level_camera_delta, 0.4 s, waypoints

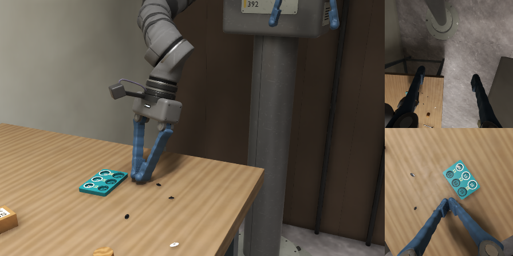R -104 350 697, -24 94 -23, -69 0 72, 0. L 254 70 908, 0 100 0, 88 0 -48, 124. Camera 365, 0 34 94, 100 0 0

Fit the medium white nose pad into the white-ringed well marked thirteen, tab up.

R511497511508500492520 L500500500
